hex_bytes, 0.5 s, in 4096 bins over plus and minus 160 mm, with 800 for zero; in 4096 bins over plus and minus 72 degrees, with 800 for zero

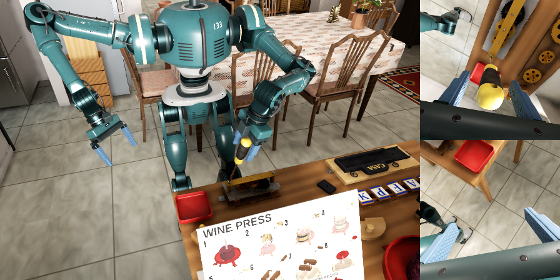R -312 639 759, 45 86 -25, -48 0 -88, 110. L 98 576 696, -25 97 7, 46 18 -87, 66. Base. Camera 816, -1 61 79, 100 1 0

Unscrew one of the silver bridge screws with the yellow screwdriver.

8008008008008008000008038007FD8048048C7947800800800
